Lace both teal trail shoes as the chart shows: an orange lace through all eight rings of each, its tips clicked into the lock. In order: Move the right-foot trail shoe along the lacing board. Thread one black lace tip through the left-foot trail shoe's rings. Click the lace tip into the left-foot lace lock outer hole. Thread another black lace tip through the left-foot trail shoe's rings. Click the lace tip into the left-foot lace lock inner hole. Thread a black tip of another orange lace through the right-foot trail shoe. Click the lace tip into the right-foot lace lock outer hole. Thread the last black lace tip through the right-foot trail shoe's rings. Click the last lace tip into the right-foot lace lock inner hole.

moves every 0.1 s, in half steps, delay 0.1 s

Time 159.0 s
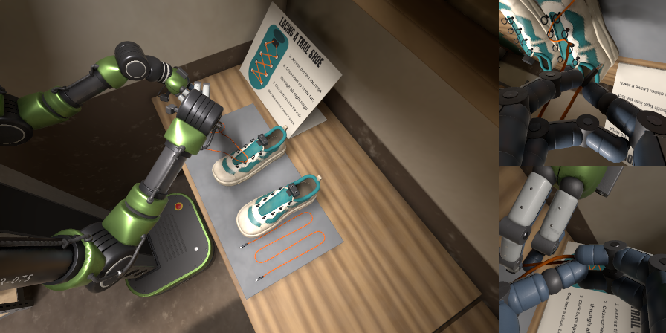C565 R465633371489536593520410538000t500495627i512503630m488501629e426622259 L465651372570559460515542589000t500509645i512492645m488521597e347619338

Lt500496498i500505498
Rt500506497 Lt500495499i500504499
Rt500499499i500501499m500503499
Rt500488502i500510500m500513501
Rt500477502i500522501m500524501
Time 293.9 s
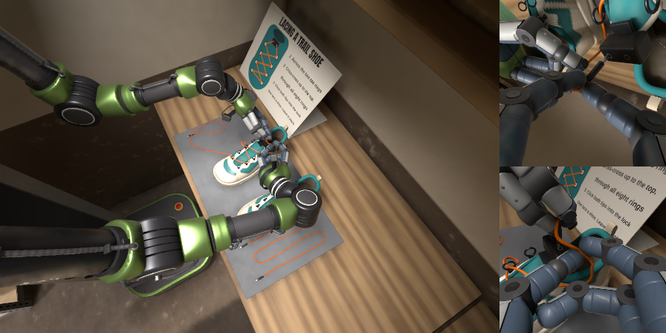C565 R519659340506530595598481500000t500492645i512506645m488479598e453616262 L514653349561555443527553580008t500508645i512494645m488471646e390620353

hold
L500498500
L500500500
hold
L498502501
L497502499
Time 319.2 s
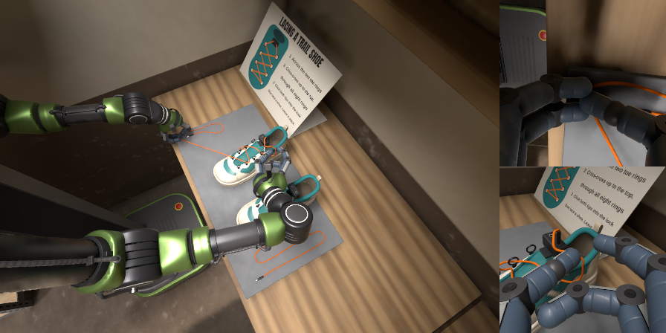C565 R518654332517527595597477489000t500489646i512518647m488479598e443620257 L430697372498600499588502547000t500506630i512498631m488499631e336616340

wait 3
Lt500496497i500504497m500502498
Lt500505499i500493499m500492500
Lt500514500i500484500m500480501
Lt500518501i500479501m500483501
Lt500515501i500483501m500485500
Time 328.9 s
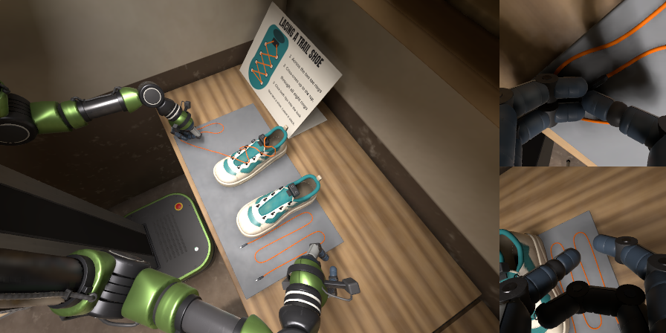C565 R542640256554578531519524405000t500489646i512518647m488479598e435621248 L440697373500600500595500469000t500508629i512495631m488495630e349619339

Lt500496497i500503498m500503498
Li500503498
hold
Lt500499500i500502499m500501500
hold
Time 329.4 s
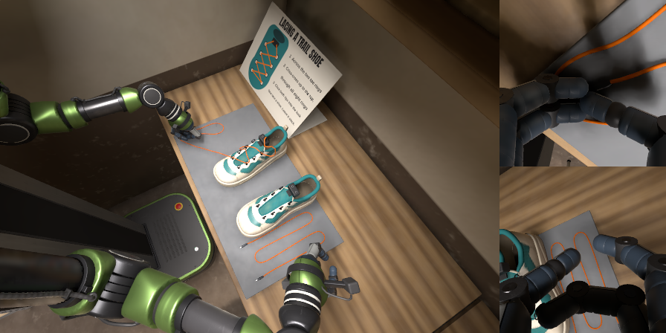C565 R542640256554578531519524405000t500489646i512518647m488479598e435621248 L440698373500600500595500469000t500506628i512495630m488497629e349619339

L498494501
L498488501
L498482501
L496480500
L493472499
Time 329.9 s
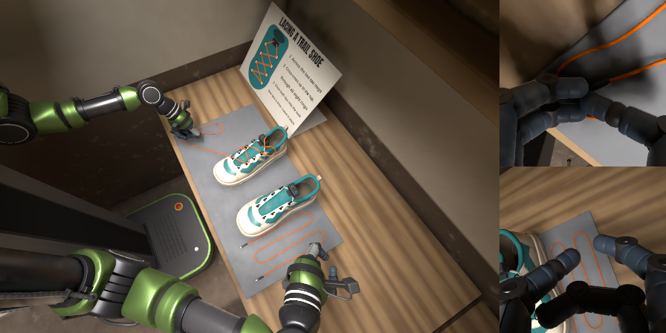C565 R542640256554578531519524405000t500489646i512518647m488479598e435621248 L440696373499600500595501469000t500507628i512495630m488497630e349619339

L491464495
L487454495
L486454494
L488466497
hold
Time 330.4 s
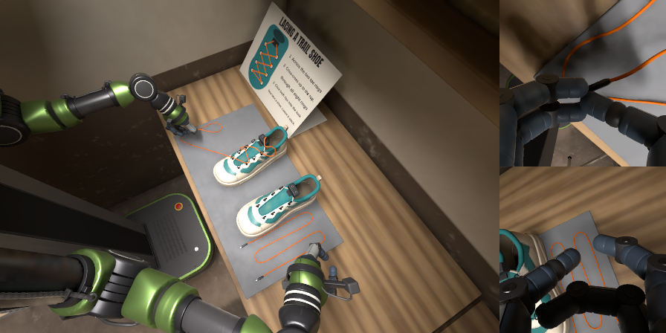C565 R541640256554578531519524405000t500489646i512518647m488479598e435621248 L437687372500600500595500469000t500507628i512495630m488497630e346618337

hold
hold
Rt500501500
Rt500503499
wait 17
L501482497512512501500
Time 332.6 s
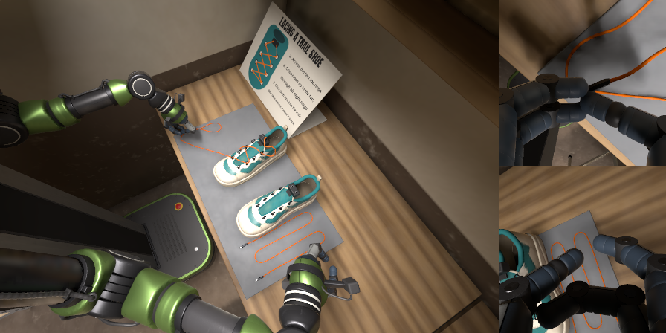C565 R542640256554578531519524405000t500492645i512518647m488479598e435621248 L437687372499600500595501469000t500507628i512495630m488497630e345618337

L502464495521524501500
L504450494528534502500
L502446495530536503500
L502446495531534505500
L504444494533534504500
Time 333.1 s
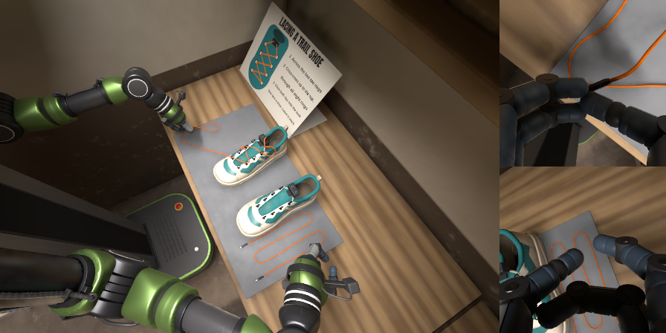C565 R542640256554578531519524405000t500492645i512518647m488479598e435621248 L438679371499599516587509452000t500507628i512495630m488497630e343618339

L504442494533534504500
L504440494533534504500
L505440496533532504500
L505438496533532504500
L505438496535530503500
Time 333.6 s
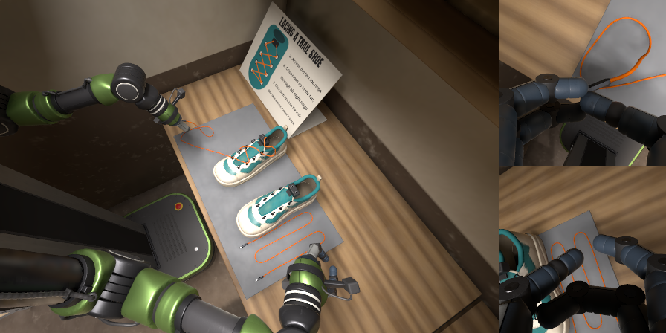C565 R542640256554578531519524405000t500492645i512518647m488479598e435621248 L440665371504591542571527435000t500507628i512495630m488497630e340617346

L504436494535530503500
L504434494537530502500
L505430493537530502500
L505428493538528501500
L507426492538526501500
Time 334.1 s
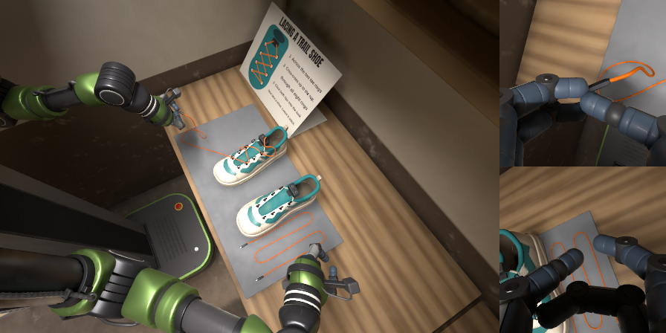C565 R542640256554578531519524405000t500492645i512518647m488479598e435621248 L441652370513578561557545431000t500507628i512495630m488497630e339617351

L507424492540524501500
L507420492540522501500
L507414492542520500500
L507408492544518499500
L507402492545514496500
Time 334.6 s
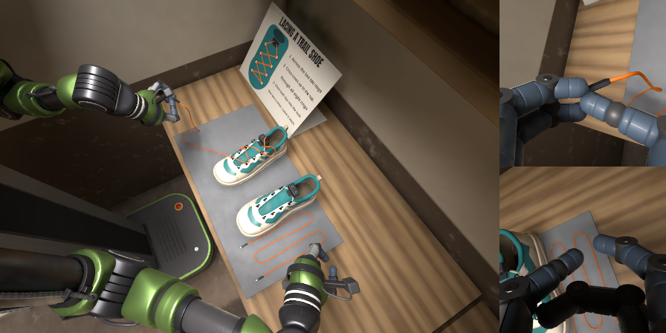C565 R542640256554578531519524405000t500492645i512518647m488479598e435621248 L443634369525557578545565438000t500507628i512495630m488497630e342618357

L506398490545510496500
L508390489546504494500
L508386485546498494500t500498499i500503499m500502499
L510386475546492494500t500497498i500503498
L513392463544490494500t500496498i500504498m500503499
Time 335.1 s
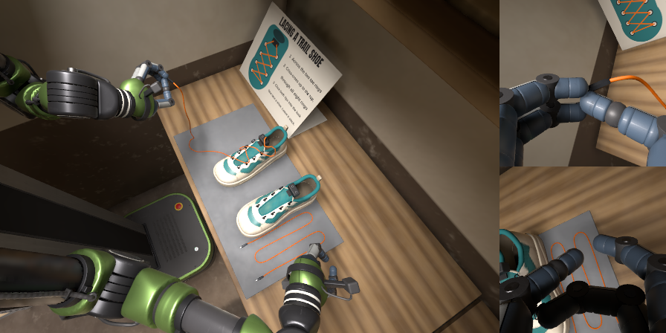C565 R542640256554578531519524405000t500492645i512518647m488479598e435621248 L446608366531525592545581463000t500507628i512495631m488497630e355621359

L512408452539502499500m500503498
L513426445534518501500t500495497i500505497m500503498
L511446439529530506500m500503498
L512456437528534508500t500497498i500504498m500502499
L511464430529534510500t500498499i500503498
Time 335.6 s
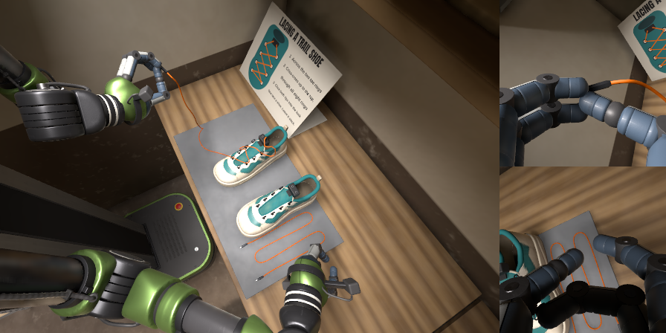C565 R542640256554578531519524405000t500492645i512518647m488479598e435621248 L450592354542502591541589480000t500506628i512496630m488498629e365622355

L514468427531534509500i500502499m500501500
L515468422531534509500
L516468417532534511500
L516468413534532510500
L517468410536528509500
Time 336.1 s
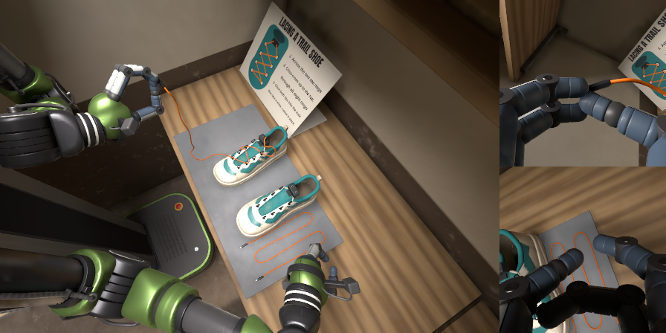C565 R542640256554578531519524405000t500492645i512518647m488479598e435621248 L454586339561488578531595491000t500506628i512495631m488497630e367622353

L521470410536526509500
L525476410532528511500
L532482409522534509500
L536488409513540509500
L543496406506544508500
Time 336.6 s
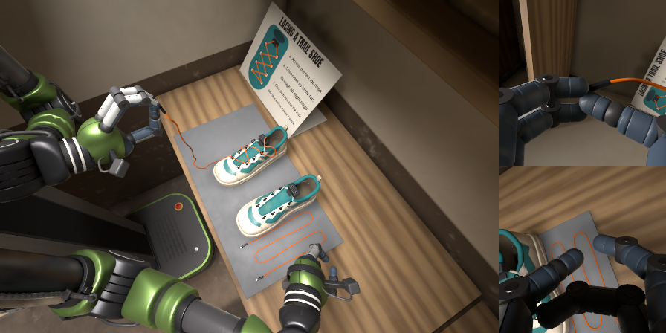C565 R542640256554578531519524405000t500492645i512518647m488479598e435621248 L460580319578478559523597506000t500506628i512495631m488497630e373622346

L551500402504546509500i500503498
L556504395504546509500t500497498i500504498m500502498
L559506392505546511500t500496498m500503498
L558514394507546510500i500505497
L556522404507548510500t500495497m500503498
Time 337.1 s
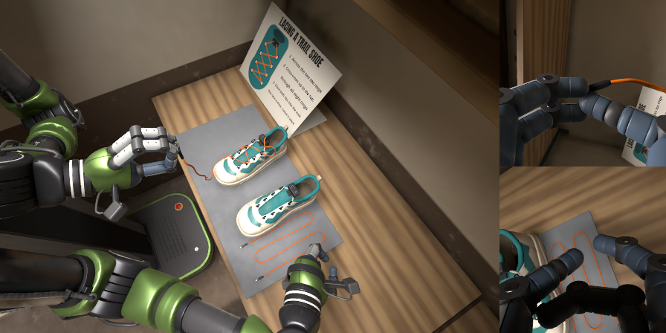C565 R542640256554578531519524405000t500492645i512518647m488479598e435621248 L474581294595483527517598504000t500506628i512496631m488498630e378621338

L543534428505548511500m500504498
L531542454504546513500t500495497
L517552481502546514500
L510560497499546516500
L505572511497546517500
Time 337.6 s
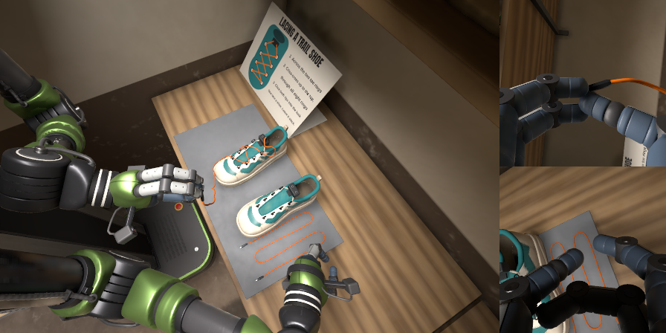C565 R542640256554578531519524405000t500492645i512518647m488479598e435621248 L481590283599490496510599503000t500506628i512496631m488499629e378622340

L500582518493544519500m500502499
L498596523491542518500t500498499i500503499m500501500
R494500505500498500500 L496604529485540519500
R469514528500490500500 L498616532480536518500i500502499
R441528557501480502500 L499620534473532517500
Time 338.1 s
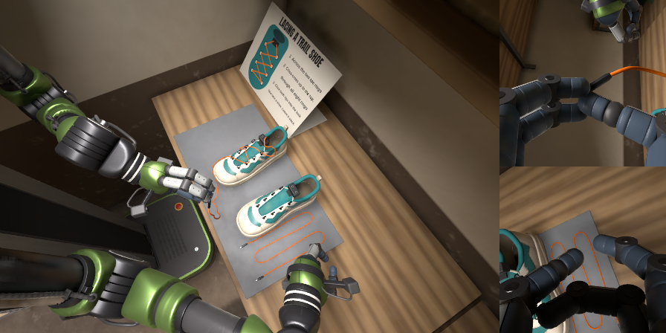C565 R541640256554578531520524405000t500492645i512518647m488479598e435621248 L482609286594502466496600495000t500505628i512497631m488498630e367622353

R420540578501472502500 L499624534468526516500
R413542586504468503500 L499622536462518514500
R411542587504466503500 L502620537459510511500
R416540583504468505500 L503612534460502508500
R441528557502478504500 L501578526471500505500
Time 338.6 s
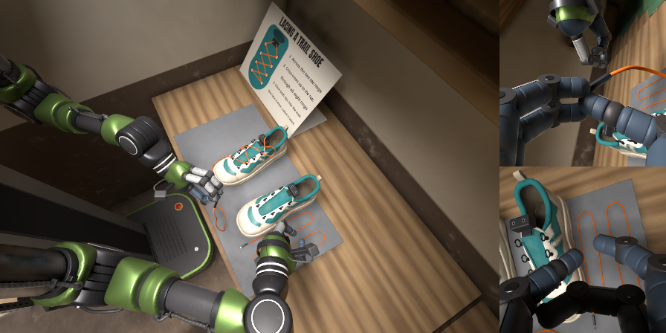C565 R525648273545579542538526411000t500492645i512518647m488479598e424622252 L482636293587500451484594471000t500505628i512497631m488498630e356621356

R468514531 L500540513
L497510504496500502500
R498500501502498499500
hold
hold
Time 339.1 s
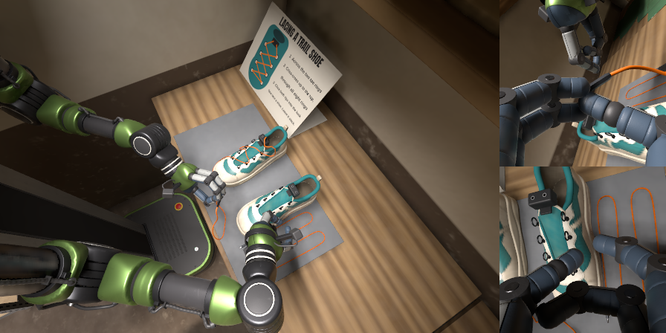C565 R519651278541579546545527415000t500492645i512518647m488479597e420622253 L483643295587498452482591463000t500505628i512497631m488498630e355621355

hold
L498498501
hold
R481506516501494502500 L502518508492498502500
R455520544502482504500 L505554520479492501500
R429534570503470505500 L514586533468484502500
R416542585505464506500 L523600544465476501500
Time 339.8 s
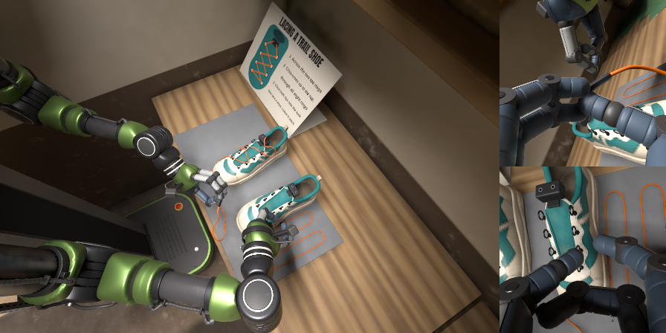C565 R514654284536579550551528419000t500492645i512518647m488479597e417622253 L484650298589494455482587453000t500505628i512497631m488498630e356621354

R416544587506460508500 L536594552470470501500
R420544587508458507500 L544582554474466501500
R434540579506460508500 L552568557479464499500
R453532565505466506500 L555558563484460499500
R473522551504474505500 L549546565487460500500
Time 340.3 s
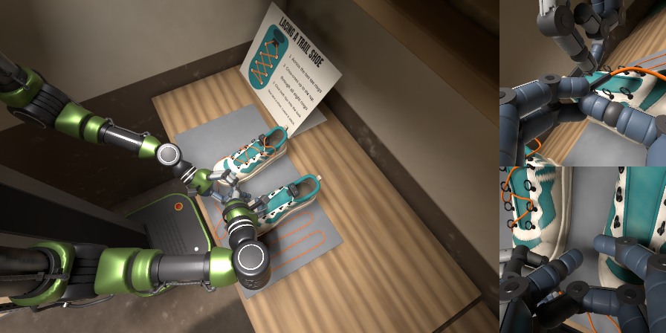C565 R499663301517578560569534436000t500492645i512518647m488479597e415622252 L493666308596487477495577436000t500505628i512497631m488498630e363622352

R486518545504478505500 L537532562492462502500
R493516541504480503500 L521520557494466501500
R497514539504480503500 L506510555496470500500
R498510532502484504500 L498502546496476500500
hold
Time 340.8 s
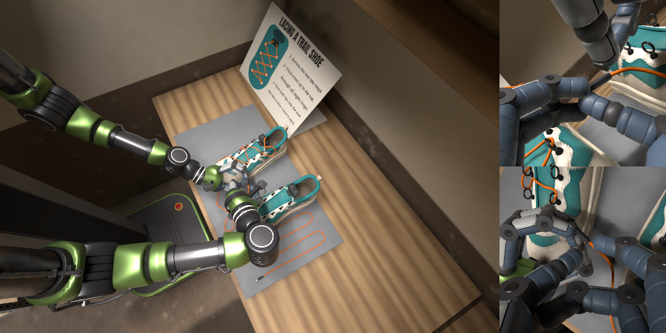C565 R496667310505577564577537449000t500492645i512518647m488479597e421622252 L499672322599486503512573432000t500505628i512497631m488498630e370622350

R497502508 L497498512
L498498501500498500500
hold
L497498499
hold
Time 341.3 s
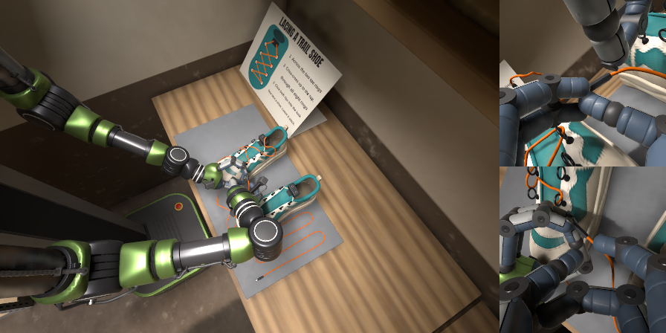C565 R496667312502577564578539451000t500492645i512518647m488479597e424622253 L499672324599487507515572432000t500505628i512497631m488498630e369622351

R498502505500500496500 L498498501
R499506516498498487500
R500510522498496483500
R501512524498496481500
R502514517
R505512511
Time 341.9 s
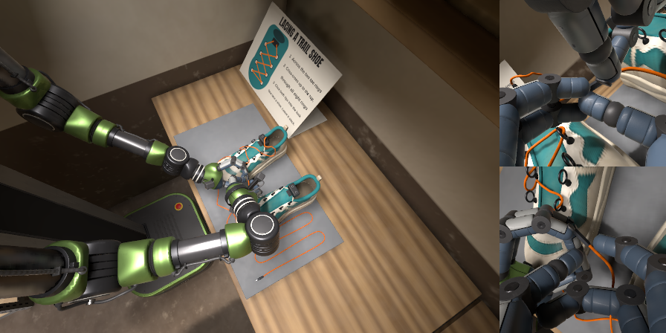C565 R496669315507577563582532452000t500492645i512518647m488479597e423622253 L499672324599487507515572433000t500505628i512497631m488498630e369622351

R504510505498500496500
R503504501499500498500
hold
hold
Ri500497501
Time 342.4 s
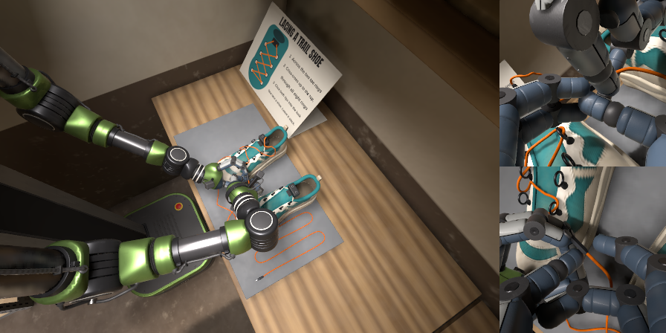C565 R497671316510577563583529452000t500492645i512518647m488479597e423622253 L499672324599487507515572433000t500505628i512497631m488498630e369622351

Ri500495499
Ri500495499
Ri500494498
Ri500495499
Ri500495499
Ri500495499
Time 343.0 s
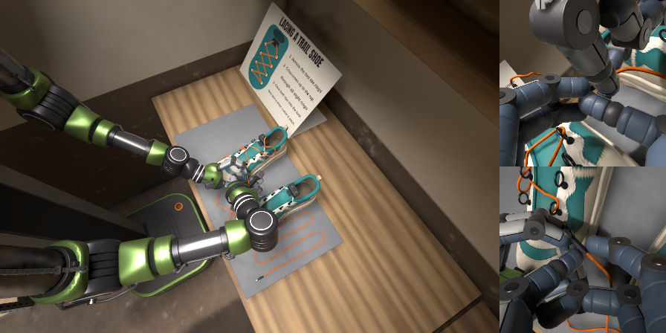C565 R497671316510577563583529452000t500492645i512511646m488479597e423622253 L499672324599487507515572432000t500505628i512497631m488498630e369622351

Ri500495499
Ri500495499
Rt500501500i500494498
Rt500502500i500494497
Ri500494497
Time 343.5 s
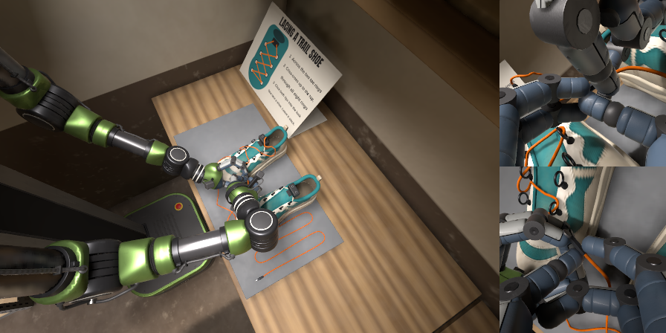C565 R497671316510577563583529452000t500492645i512508646m488479597e423622253 L499672324599487507515572432000t500505628i512497631m488498630e369622351

Rt500503499i500494497
Rt500504499
Lt500499500i500501499m500501499
Lt500504501i500496500m500496500
Lt500509501i500490500m500490500
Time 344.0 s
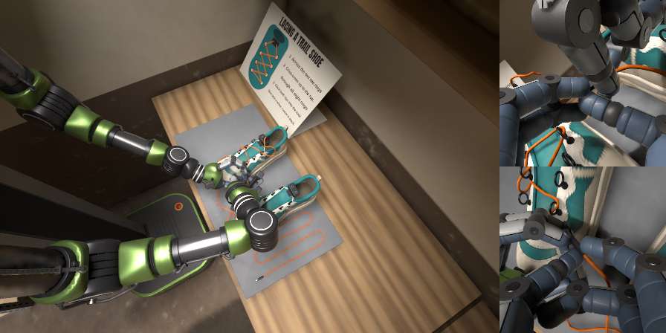C565 R497671316510577563583529452000t500492646i512507645m488479598e423622253 L499672324599487507515572433000t500505628i512497631m488498630e369622351

Lt500511501i500490500m500490500
Rt500500499i500497499 Lt500509501i500491500m500490501
Rt500499499i500495499 Lt500507501i500495500
Rt500498499
Rt500500499 Lt500502500m500499500
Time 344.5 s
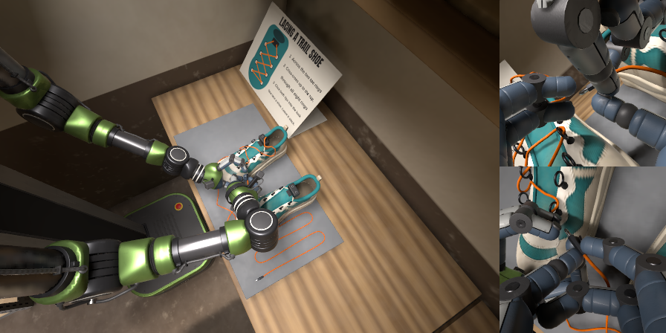C565 R497671316510577563583529452000t500491645i512506645m488479597e423622253 L499672324599487507515572433015t500517629i512485631m488485631e369622351

Rt500503498i500494498 Lt500499500
Rt500506498 Lt500498500
hold
hold
L494500501
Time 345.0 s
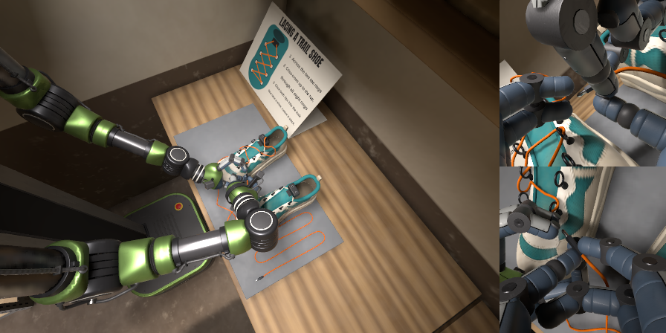C565 R497671316510577563583529452000t500491645i512505645m488479597e423622253 L499672324599487507515572432015t500517630i512485631m488485631e369622351

Rt500503500i500500499 L488500503
Rt500504500i500501499 L482500504
L479500508
Rt500505499i500498498 L478500509
Ri500494498 L477500513
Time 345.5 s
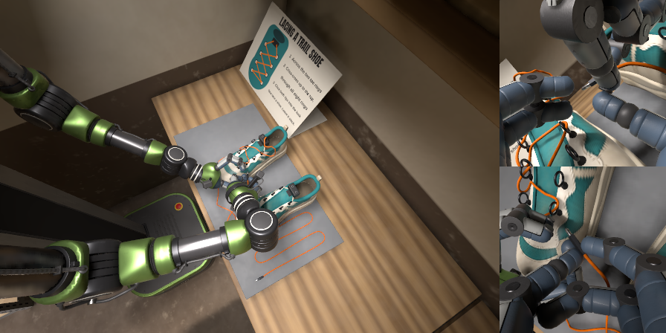C565 R497671316510577563583529452000t500492646i512508645m488479598e423622253 L497672325599487507515572432015t500517630i512485631m488485631e367622351

Rt500503498 L482498513
L487498511
hold
hold
hold
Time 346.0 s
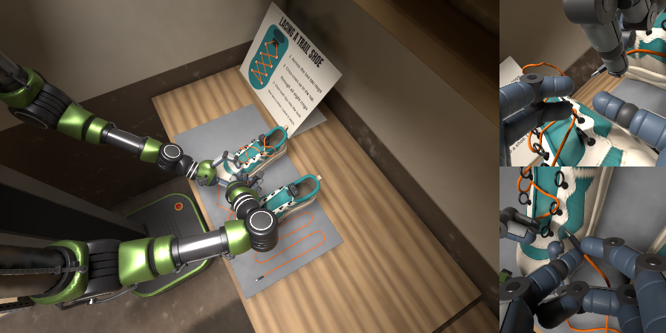C565 R497671316510577563583529452000t500493645i512507645m488479597e423622253 L494672327599487507515572432015t500517630i512485631m488485631e364622352

R496502502501496497500 L492496511487506506500
R495506504500492496500 L484496523475514512500
R493508508501490493500 L478496533471518523500
R493508508500490491500 L474498535473518531500
R493508508500490491500 L476496534481516538500
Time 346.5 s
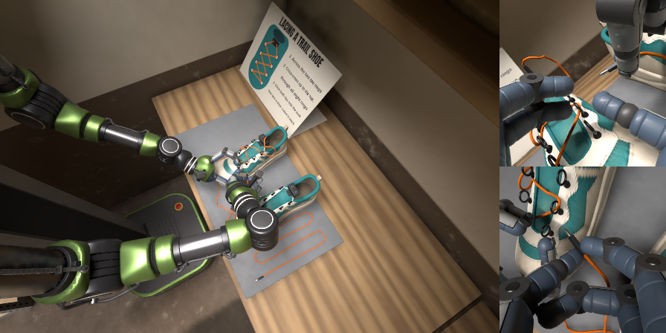C565 R497672317509577563585527455000t500492645i512507645m488479597e424622253 L492672330600493502506565424015t500517630i512485631m488485631e360622351

R492508506500490491500 L477498531488512544500
R495508507501488493500 L483498528498508546500
R495510507501488493500 L484500523505504547500
R495510507501488493500 L487500519511500546500
R493510508501490493500 L490500516515498546500
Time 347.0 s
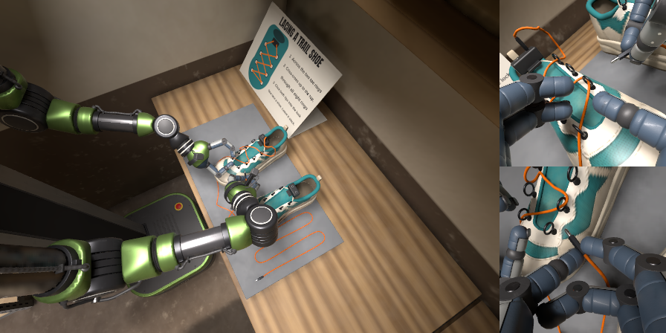C565 R496674319509576565590522463000t500492645i512507645m488479597e425622253 L487672337596527493478556420015t500517630i512485631m488485631e355621349

R493508508503490492500 L491500513519494544500
R495506507503490492500 L492500511521492543500
R495508507503488492500 L494502505524490540500
R495508507501488493500 L498502501524488537500
R495510507501488493500 L502504495528486535500
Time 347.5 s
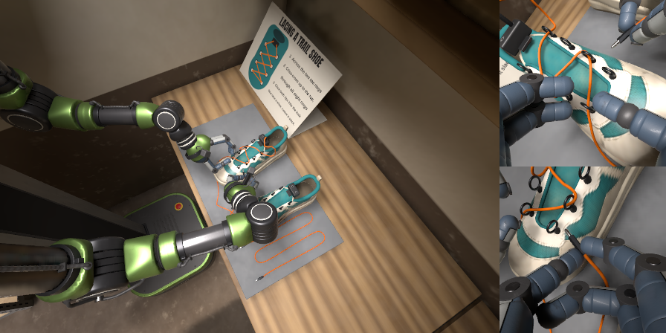C565 R495676321507574567594517470000t500492645i512507645m488479597e426622254 L486673339583556503464558427015t500517630i512485631m488485631e361622350

R495508507501488493500 L505506491530486534500
R494508505501488493500 L505508487532484534500
R494508505501490493500 L506508486530484530500
L504504489521486521500
R496502502501496497500 L502502495511492510500
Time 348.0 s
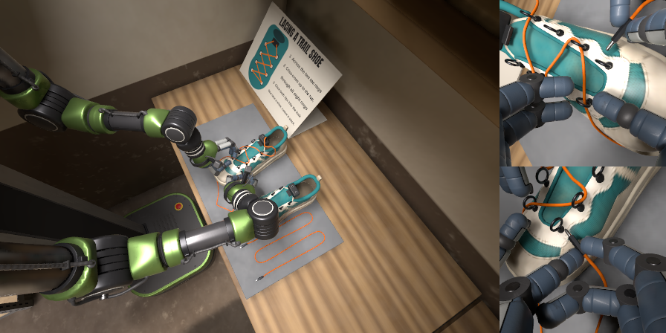C565 R494678322506574568597513478000t500492645i512507645m488479597e427622254 L486675338568570523457563435015t500517630i512485631m488485631e371622350

R496498502
R496498502
hold
hold
hold
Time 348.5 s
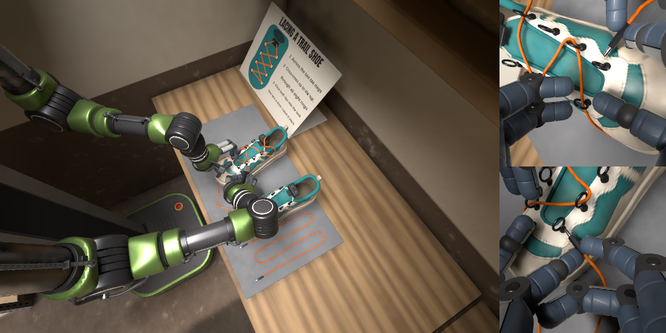C565 R494678322505573568597512480000t500492645i512507645m488479597e428622254 L487676337564572529456564437015t500517630i512485631m488485631e374622349

R495500504
R493500508503498501500 L497498499
R489500514
R490498516 L496498500498502501500
R489498519500500500500 L496500500
R491498518502500499500
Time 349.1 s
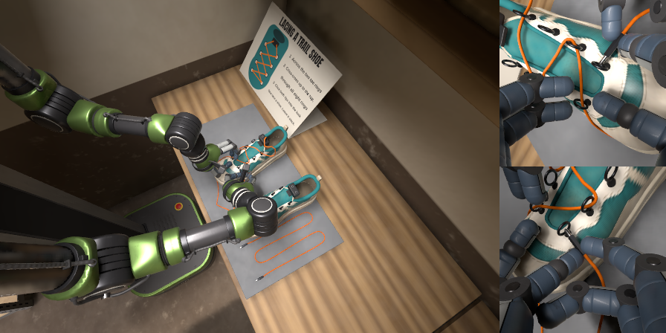C565 R493679325504572569597512481000t500492645i512507645m488479597e428622255 L486675337564572528456564437015t500517630i512485631m488485631e374622349

R492500515512498503500
R494504512526494508500
R497506508537492511500 L497500499
R499506507541492511500 L497500499498500501500
R498504505530496508500i500496499
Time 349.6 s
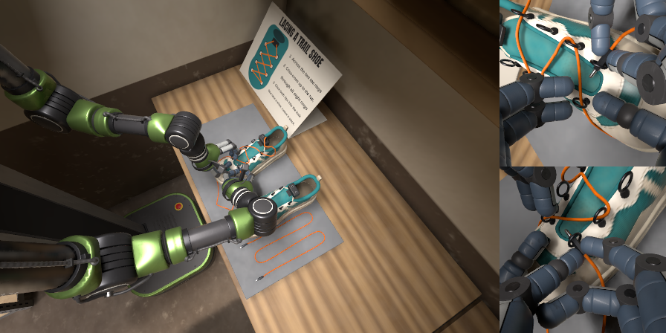C565 R491679328500564577597518485000t500493645i512507645m488479597e430622255 L486676337563572528455564437015t500517630i512485631m488485631e374622350

Ri500494498
Rt500502499i500494497 L498498501500500500500
hold
R499498503500500500500i500494497
Ri500494497
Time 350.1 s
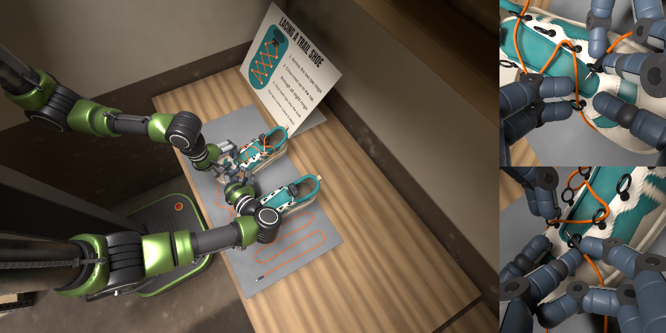C565 R491679328497553585597523489000t500492645i512507645m488479597e433622256 L486676337563573527455563437015t500517630i512485631m488485631e374622349

R498498501
hold
hold
L501502497496498497500
L507506492491496495500
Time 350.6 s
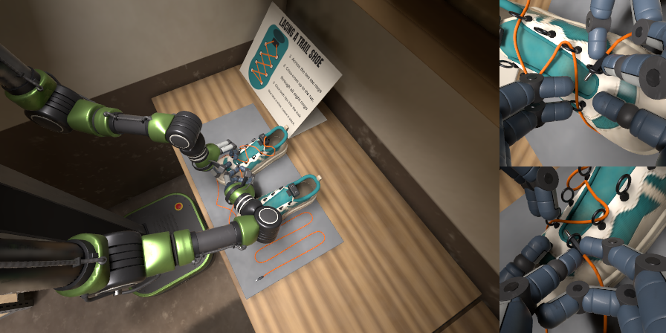C565 R491679328496553585597523489000t500492645i512506645m488479597e433622256 L486676337563573527455563437015t500517630i512485631m488485631e374622349

L511510490490496494500
L513510494
L510510497496500497500
L509508500
L504506500
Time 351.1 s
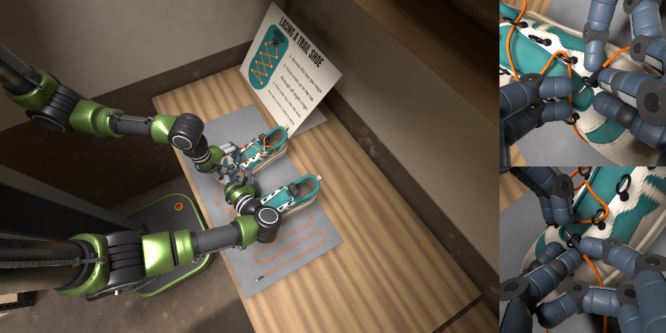C565 R491679328497553585597523489000t500492645i512506645m488479597e433622256 L489678336565572525458561433015t500517630i512485631m488485631e375622349

hold
L500500500
hold
hold
Lt500495500i500505500m500505500
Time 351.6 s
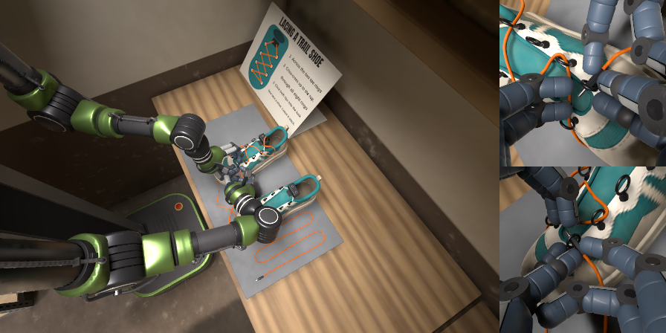C565 R491679328497553585597523489000t500492645i512506645m488479597e433622256 L489679336565572525458561433014t500516629i512485631m488485631e376622349

hold
Lt500495500i500505500m500505500
Lt500495500i500505500m500505500
Lt500495500i500505500m500505500
Lt500495500i500505500m500505500
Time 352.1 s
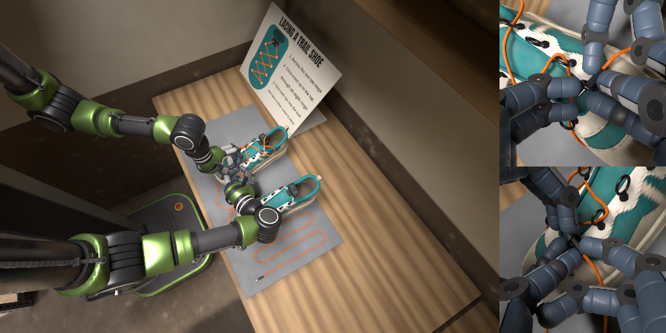C565 R491679328497553585597523489000t500492645i512506645m488479597e433622256 L489679336565572525458561433002t500511630i512491631m488491631e376622349

Lt500494500i500500499m500505500
Lt500494499i500500499m500505499
Lt500494500m500505500
Lt500499498i500503499m500501499
Ri500496499 Lt500497497i500505499m500503498
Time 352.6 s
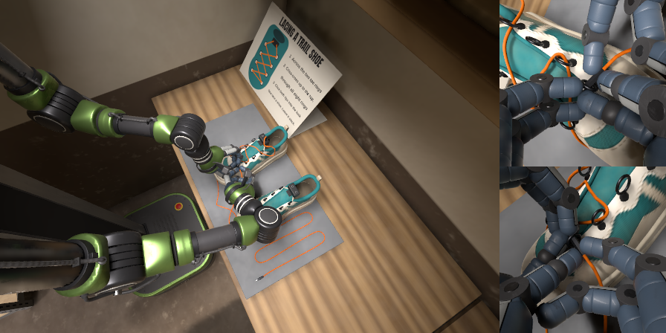C565 R491679328497553585597523489000t500492645i512506645m488479597e433622256 L489679336565572525458561433000t500504630i512491631m488496632e376622349

Lt500496496i500506498m500504497
Rt500497501i500502501 Lt500495497i500506498
Rt500494501i500503500 Lm500504498
Lt500495497i500506497m500505497
Rt500495501i500503500 Lt500495497
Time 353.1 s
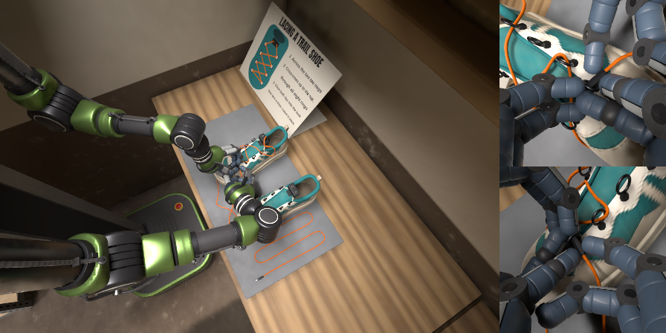C565 R491679329497553585597523489000t500489645i512509645m488479597e433622256 L490678336565572525458561433000t500503628i512493631m488497631e376622349

Rt500499501i500503500 Lt500495497i500507496
Ri500504501 Lt500494496m500506497
Rt500501500i500505501 Li500508496
Ri500505501 Lt500496498i500506497m500504498
Ri500505501 Lt500497498
